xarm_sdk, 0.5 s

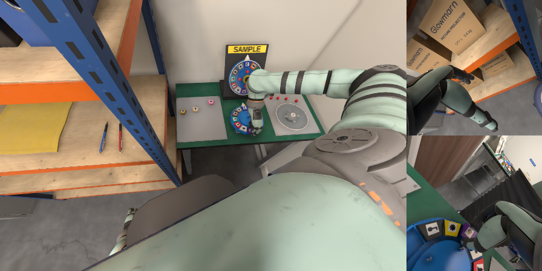R 284 -372 347, 0 0 -100, -94 33 0, 17, tips 13 18 104, 13 59 105, 6 37 53. L 177 243 81, 0 0 -100, -100 0 0, 81, tips 13 10 103, 18 -89 104, 3 -90 105. Base. Camera 101 -30 903, 39 -22 -89, -42 -91 4
right.set_servo_cartesian([284.1, -372.1, 347.2, -179.9, 0.1, -109.2])
right.set_gripper_position(180)
right.move_thumb(12.6, 18.4, 104.2)
right.move_index(12.7, 58.6, 105.3)
right.move_middle(5.6, 37.4, 53.1)
left.set_servo_cartesian([177.2, 243.2, 80.9, 179.7, 0.0, -90.0])
left.set_gripper_position(850)
left.move_thumb(12.7, 10.4, 103.3)
left.move_index(17.8, -89.0, 104.3)
left.move_middle(3.4, -89.5, 105.2)
base.move(0.0, 0.0, 0.0)

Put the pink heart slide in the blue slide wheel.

right.set_servo_cartesian([283.4, -371.7, 350.0, -175.3, -0.1, -109.2])
right.set_gripper_position(212)
right.move_thumb(12.6, 16.5, 104.2)
right.move_index(12.7, 61.7, 105.3)
right.move_middle(5.6, 36.9, 59.7)
left.set_servo_cartesian([177.3, 243.4, 81.0, 179.7, 0.0, -90.0])
left.move_thumb(12.8, 10.3, 103.3)
left.move_middle(3.4, -89.5, 105.3)
